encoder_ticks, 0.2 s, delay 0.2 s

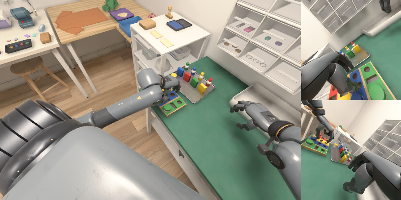R joints -1 54 -22 135 40 -46 11, 494 -144 136, 24 20 -95, 73 60 32, 44, tips 17 17 124, 26 77 125, 6 77 125, -15 77 121. L joints -1 34 -26 127 15 -64 23, 508 153 81, 15 -7 -99, -93 32 -16, 44, tips 17 -16 124, 26 -77 125, 6 -77 124, -13 -40 66. Torso joints 588. Base. Camera 110 37 610, 48 29 -83, 52 -85 0
2034,2659,1801,3585,2503,1520,2172,44,17,17,124,26,77,125,6,77,125,-15,77,121,2033,2434,1753,3496,2216,1325,2310,44,17,-16,124,26,-77,125,6,-77,124,-13,-40,66,588,0,0,2048

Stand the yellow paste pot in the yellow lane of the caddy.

2034,2659,1801,3585,2504,1520,2172,44,17,16,124,26,76,125,6,77,125,-15,76,121,2137,2437,1794,3360,2299,1357,2277,45,17,-16,124,27,-77,125,6,-77,124,-13,-40,66,588,0,0,2048
